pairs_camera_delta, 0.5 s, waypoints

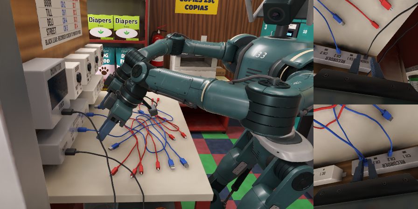R -200 1 829, -60 75 28, 5 38 -92, 14. L -154 80 630, -60 74 29, 6 40 -92, 29. Base. Camera 456, 4 -92 -38

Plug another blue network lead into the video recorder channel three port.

R: position x=-2 y=+3 z=-9 rotation rx=-0.1 ry=-0.6 rz=-0.1 grip=-14 | L: position x=+0 y=+0 z=+0
